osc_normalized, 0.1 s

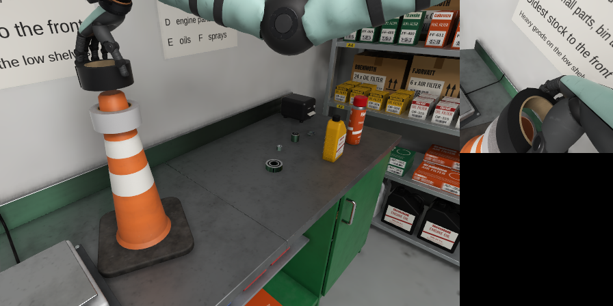R 459 618 515, 1 0 -100, 61 79 0, 96, tips 15 -14 122, 27 111 121, 5 111 124, -16 105 122, -39 99 104. Base. Camera -230 461 645, 86 -16 -48, -20 -98 -3

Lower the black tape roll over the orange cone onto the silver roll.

[0.001, -0.003, -0.030, 0.000, 0.000, 0.000, -0.98, 0.000, 0.000, 0.000, 0.000, 0.000, 0.000, 0.000, 0.000, 0.000, 0.000, 0.000, 0.000, 0.000, 0.000, 0.000, 0.000, 0.000, 0.000]
